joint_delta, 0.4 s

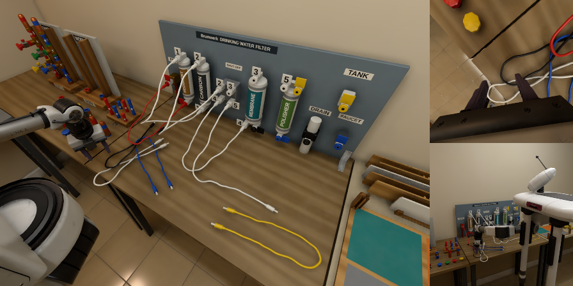R joints -113 101 101 114 -90 -73 -66, 491 398 73, 5 8 -100, 91 -41 1, 58. Torso joints 663. Base. Camera 294 -296 684, 57 39 -72, 54 -84 -4

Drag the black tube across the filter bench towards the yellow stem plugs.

R500469546508551531519461 T501 B500500500
